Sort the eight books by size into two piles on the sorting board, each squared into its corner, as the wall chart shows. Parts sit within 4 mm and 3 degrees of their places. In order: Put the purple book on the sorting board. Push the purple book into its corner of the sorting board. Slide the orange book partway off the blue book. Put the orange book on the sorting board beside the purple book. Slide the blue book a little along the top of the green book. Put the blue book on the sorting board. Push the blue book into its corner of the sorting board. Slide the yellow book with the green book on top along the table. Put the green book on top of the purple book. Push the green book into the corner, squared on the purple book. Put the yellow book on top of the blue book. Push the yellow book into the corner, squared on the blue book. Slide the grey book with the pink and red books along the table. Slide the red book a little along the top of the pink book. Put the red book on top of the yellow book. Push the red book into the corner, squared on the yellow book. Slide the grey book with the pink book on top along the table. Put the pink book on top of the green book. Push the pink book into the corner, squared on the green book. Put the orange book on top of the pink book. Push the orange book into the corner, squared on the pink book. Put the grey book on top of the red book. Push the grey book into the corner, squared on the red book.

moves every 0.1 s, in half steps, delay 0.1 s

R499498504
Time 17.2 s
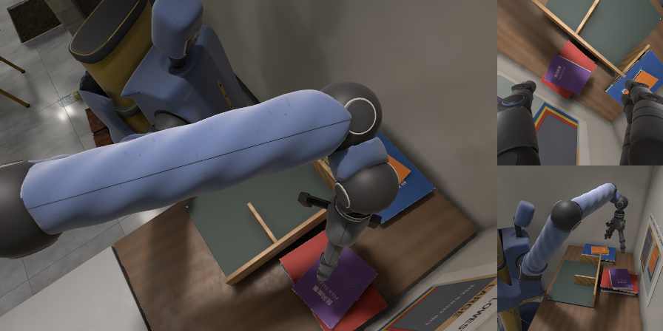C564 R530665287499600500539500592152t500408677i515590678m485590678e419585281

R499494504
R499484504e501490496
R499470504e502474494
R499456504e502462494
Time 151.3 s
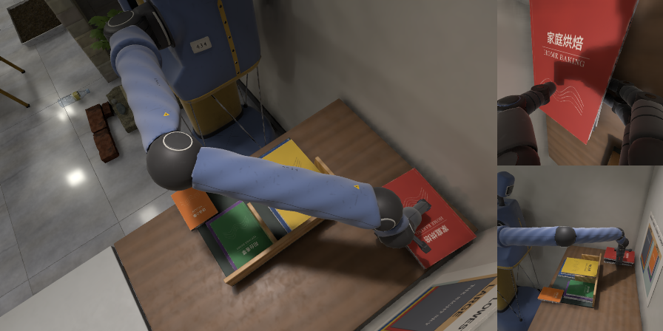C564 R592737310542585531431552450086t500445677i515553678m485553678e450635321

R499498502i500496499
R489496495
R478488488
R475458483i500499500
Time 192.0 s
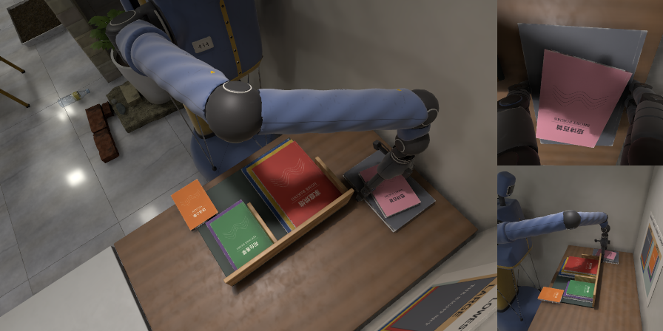C564 R584746348500600499584501554152t500405675i515593676m485593677e480626341

R451502582e478502482
R453502583e481502485
R454502581e485502488
R453502583e487504488
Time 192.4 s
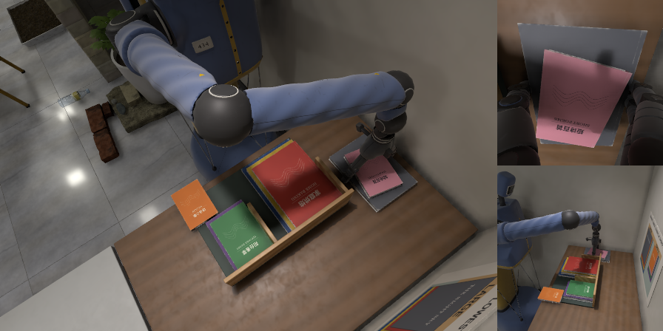C564 R573745366500600499584501554152t500405675i515593676m485593677e474624338

R451502582e490506491
R453502583e492506492
R454502581e495506495
R454502581e497506495
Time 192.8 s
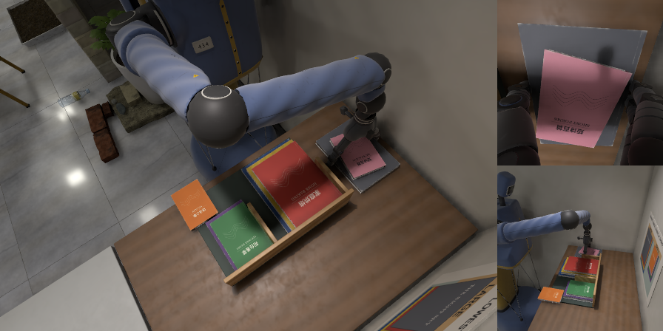C564 R565745381500600499584501554152t500405675i515593676m485593677e473623337

R452502580502498501500e499508496
R452504580e502508499
R453504583e508508502
R454504579e510508503
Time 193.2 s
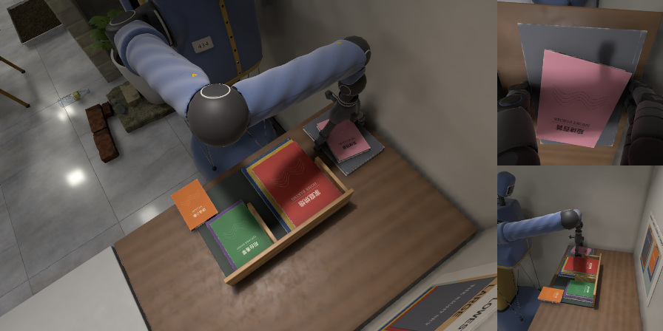C564 R554745399500600499584501554152t500405675i515593676m485593677e474623338

R462504565e508506502
R473504549t500521507i500486505m500484506e506490508
R485504527t500507503i500495502m500495502e502488507
R495502513t500499500i500501500m500501500e498498499
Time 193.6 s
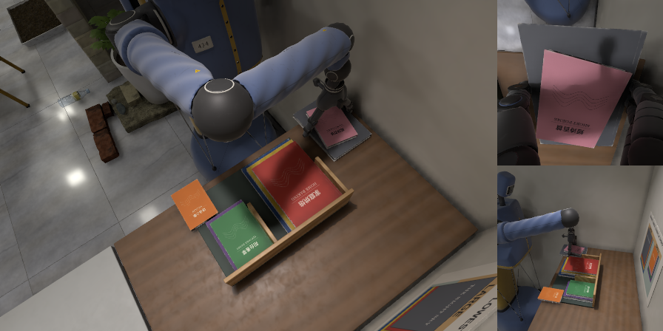C564 R547745411500600499584501554152t500405675i515593676m485594676e476620341

Rt500498499i500502499m500502499e497506495
R499502504502500501500t500497498i500503498m500503498
Rt500497497i500504497m500503497
Rm500503498
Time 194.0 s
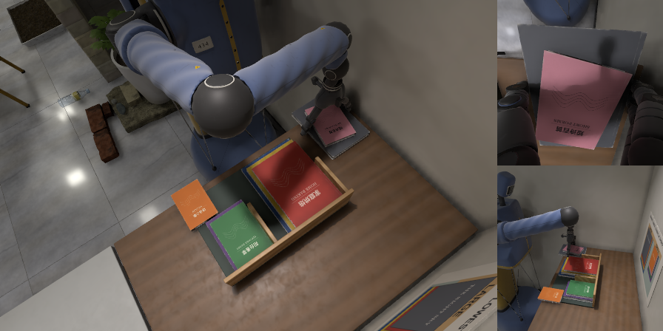C564 R546746411500600500584500554152t500401673i515596675m485597675e476620340

Ri500502499
Ri500500501
Ri500500501
Rt500500501
Ri500500499
Ri500500499
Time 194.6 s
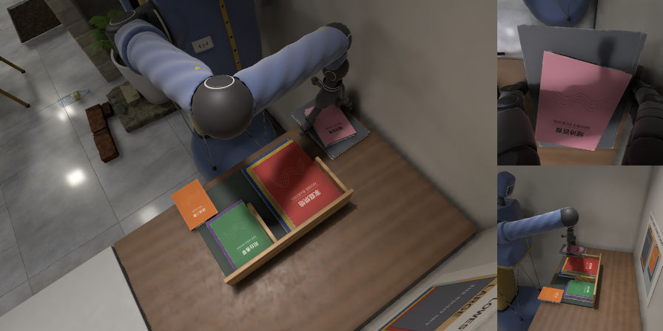C564 R546746411500600500584500554152t500399671i515599674m485599673e476620340

hold
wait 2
R502500501
hold
hold
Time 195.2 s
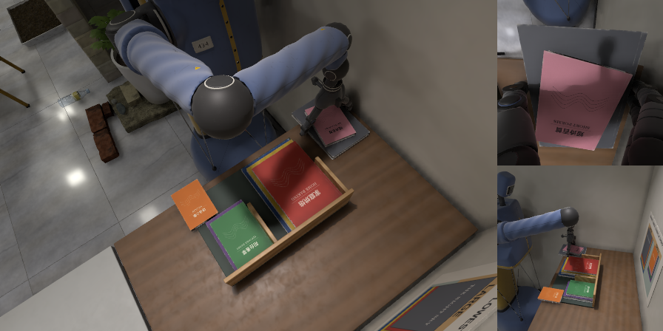C564 R547746411500600500584500554152t500399672i515599673m485599673e476621340

hold
R501480504
R501460504500498500500
R499442502500490500500
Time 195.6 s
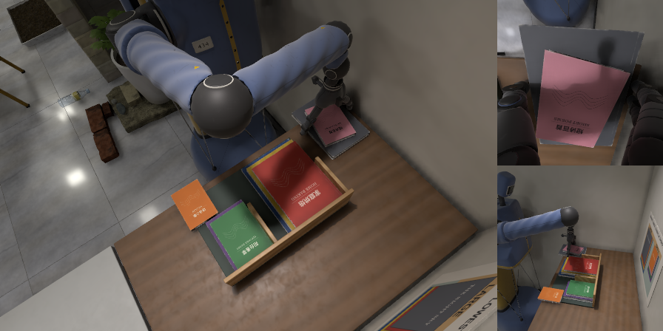C564 R547743411500600500584500555152t500399672i515599673m485599673e475620340

R500436500500476500500t500506503i500498502m500494503e480452507
R502450499500452500500t500514505i500490505m500487505e484452512
R502472499499430502500m500487505
R503484497499420502500i500489504m500490503
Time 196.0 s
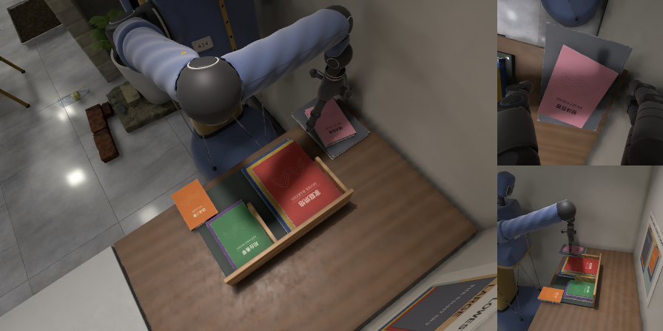C564 R547732411500600500566500575152t500408675i515594676m485592676e472610342

R503484495498418499500t500501501i500490502m500493501
R502484494498420499500t500499500i500488500m500495500e491468512
R501484496500420500500t500503500i500495500m500496500e490468514
R503484497500418500500t500509500i500496500m500496500e491470512
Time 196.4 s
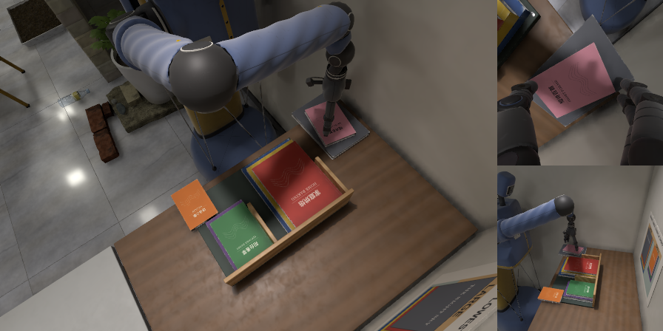C564 R547729409500600500511500599147t500412677i515580678m485582678e470603345

R503484497500420500500t500505501m500498500e493472513
R503484497500420500500t500508503i500490502m500492502e492472514
R503484497498420499500t500502500i500499500m500498500e492472514
R503484497498418499500t500502499e492472514
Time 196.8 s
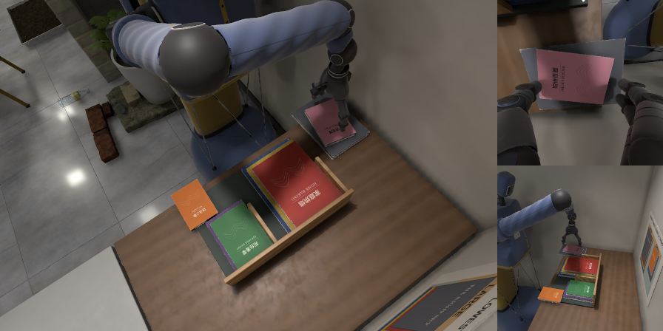C564 R548726408500600500452500587134t500420679i515575679m485577679e468596348

R501484496500420500500t500498498i500501499e492472514
R503484497500420500500t500509501i500492501m500492501e492470516
R503484497498420499500t500500499i500501499m500501499e493470519
R503484497498418499500e493472519
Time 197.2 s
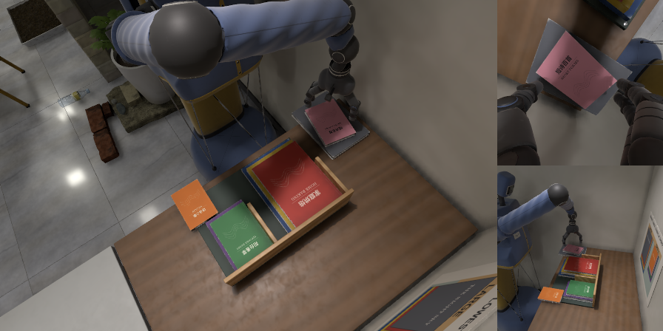C564 R548723407500600500410500544127t500424678i515573679m485574679e466589352

R501484496500420500500e491472518
R503484497500424500500
R501486496500430500500i500501500
R502490499500448500500
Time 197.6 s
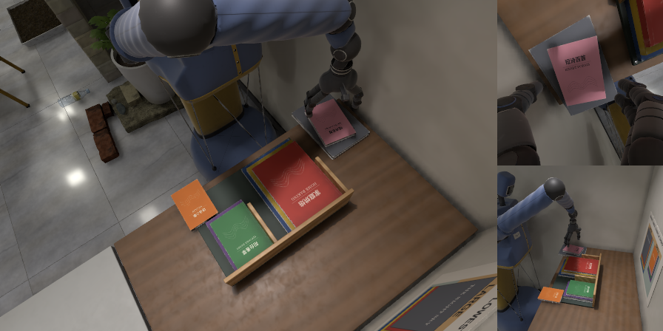C564 R549720405500600500401500486134t500421676i515577678m485577678e464582356

R502494499500468500500
R500496500500484500500
R499496502
hold
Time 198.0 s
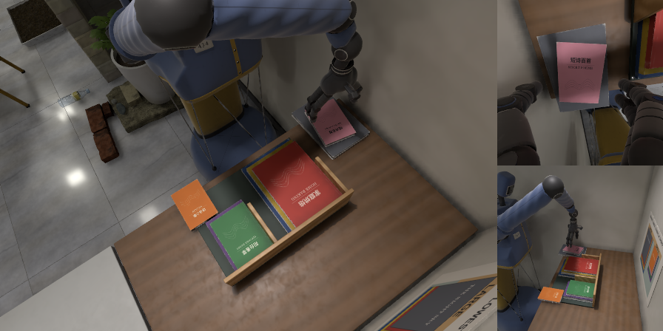C564 R549719405500600500406500465134t500421676i515578678m485578678e463580358

hold
R499518502498498499500
R499540502
R499562502500498500500e529536491
R500576500500498500500e534544488
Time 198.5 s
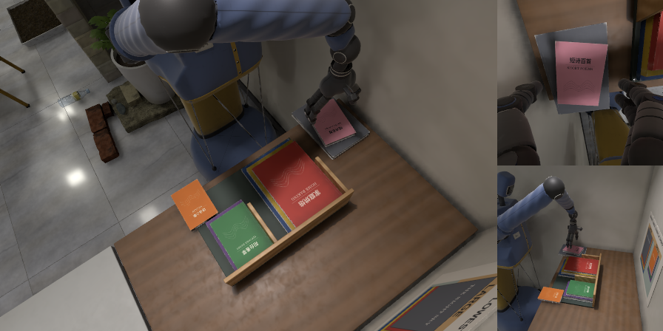C564 R549725405500600500407500464134t500421676i515578678m485578678e467584357

R498572499500498500500e532546488
R494556500t500505500i500495500m500495500
R473530493t500505501i500496501m500496501
R457510484t500513502i500490502m500490502
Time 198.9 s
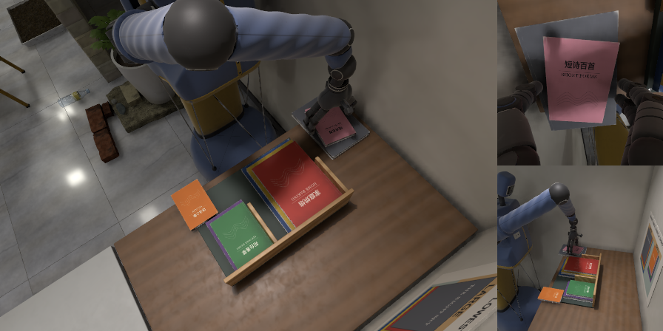C564 R547740404500600500407500463130t500423676i515576678m485576678e470591354

R458500485501500496500t500502501i500498501m500497501
R473504491502500494500t500510502i500491501m500491501
R488506497502500494500t500517501i500485501m500485501
R499506502502500492500t500522501i500483501m500483501
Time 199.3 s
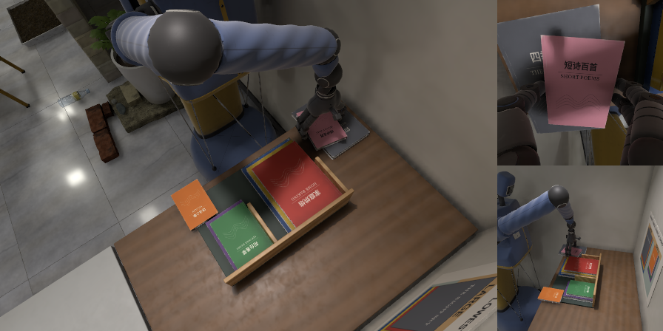C564 R540740401502600501407503463120t500428678i515570679m485570679e465591349

Rt500496499i500506499m500506499
R501504502t500494498i500507498m500508498
Rt500507500i500497500m500496500
Rt500520501i500485501m500485501
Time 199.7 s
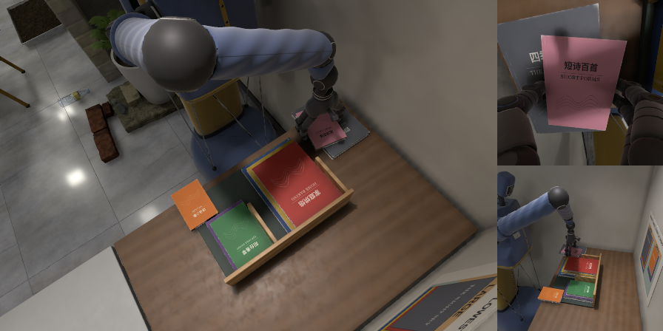C564 R540742401506600502407506463121t500427677i515571678m485571678e463592347

Rt500530500i500476501m500476501
hold
Rt500528499m500479500
Ri500480500
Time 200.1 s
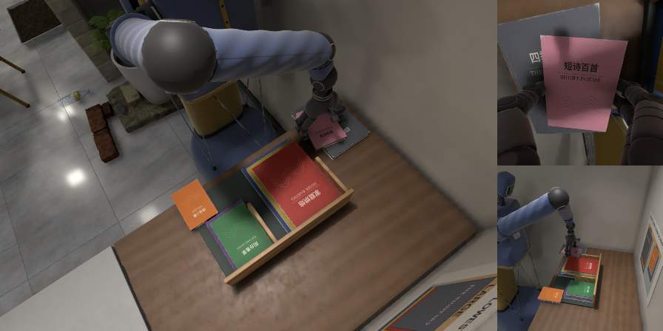C564 R540741401506600502407507463112t500432677i515566679m485566679e462592347

hold
hold
R499482502
R499460502e483476508
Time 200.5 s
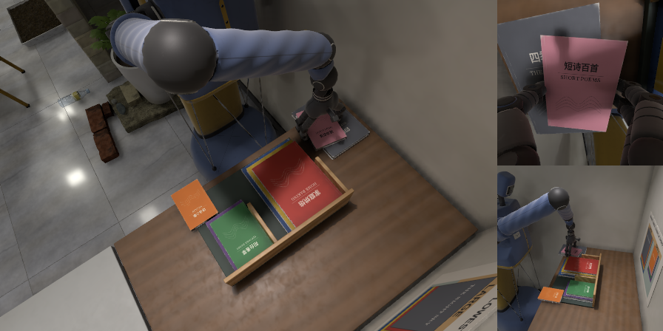C564 R540741401506600502407506463112t500432677i515567679m485566679e463592347

R501424504e467454514
R499394502e452440516
R490382489e434434514
R478392474502498501500e422442506
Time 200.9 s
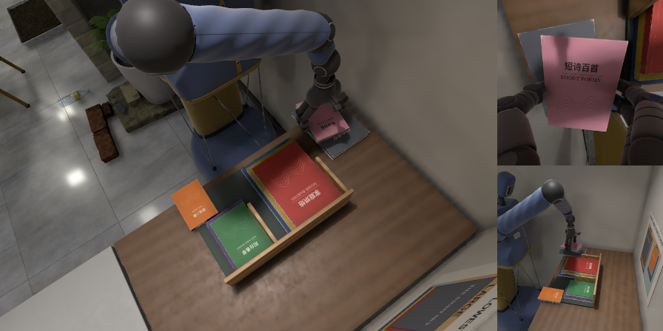C564 R540724401506600502407506463112t500432677i515567679m485567679e456583350

R455432443502496501500
R435472417499494502500
R422496403499494502500
R422500403500496500500e399506459
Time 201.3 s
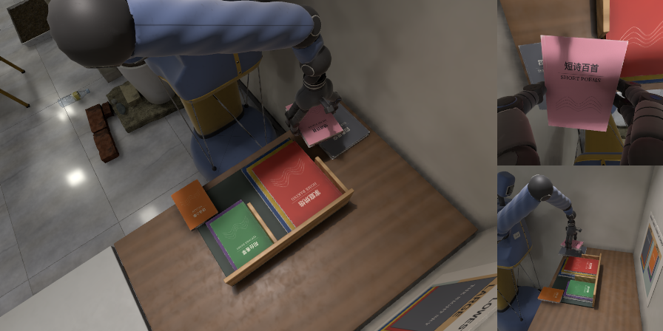C564 R526712384506600503409507459112t500432677i515567679m485567679e431575344

R422502403499496502500e401506466
R422500403498494501500e402508470
R422502403498494501500e402512472
R422502403499494502500e405514477
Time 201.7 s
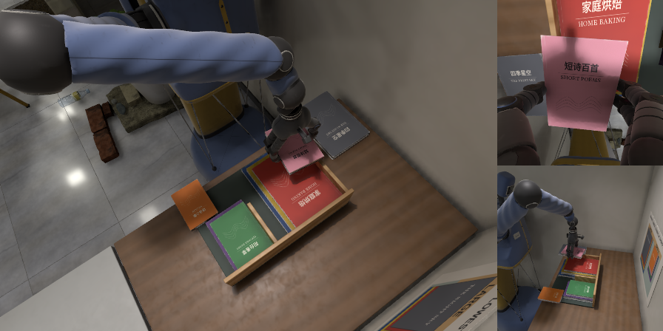C564 R509714362506600503411507455112t500432677i515567679m485567679e408577337

R424502403499494502500e406514479
R424500403498496501500e409514484
R422500403498496501500e412516487
R422500403498496501500e416518490
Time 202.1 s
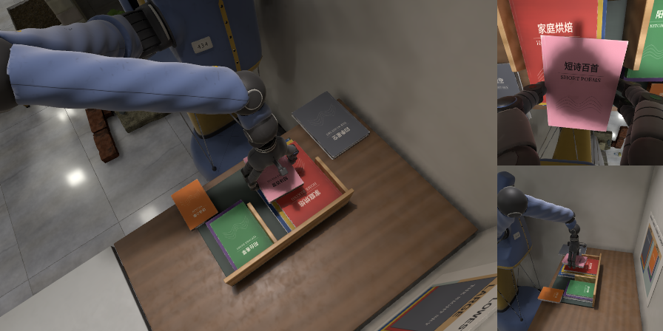C564 R492715341506600504413507452112t500432677i515567679m485567679e387580333

R425500406498494501500e421518494
R425500408498494501500e421536487
R425500406498496501500e410576466
R426500404498496501500e406604455
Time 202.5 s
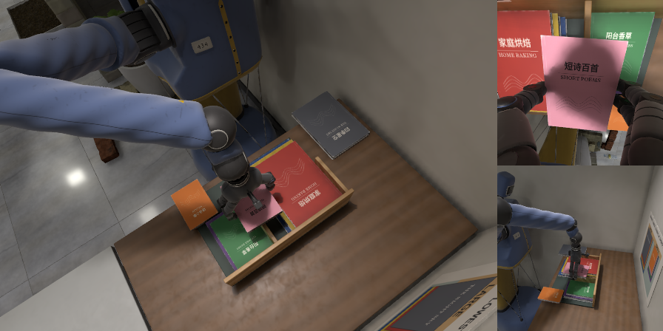C564 R477716322506600504415507448112t500432677i515567679m485567679e373585332

R427508406498496501500e424586468
R433518416498496501500e446552486
R458522448
R483524479e491534487
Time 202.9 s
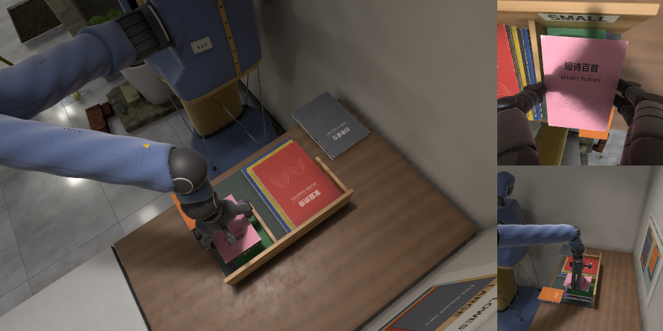C564 R461720303506600504416508446112t500432677i515567678m485567678e354603326

R497516495e498536485
R500506500e497530487
R501498502e498518491
hold
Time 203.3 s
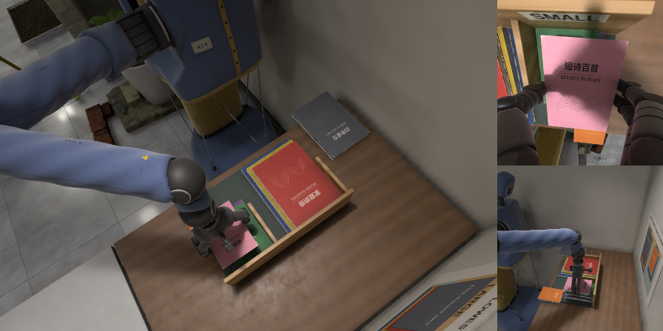C564 R460723302505600504416507446112t500432677i515567678m485567678e353608323

hold
hold
hold
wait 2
R501494502
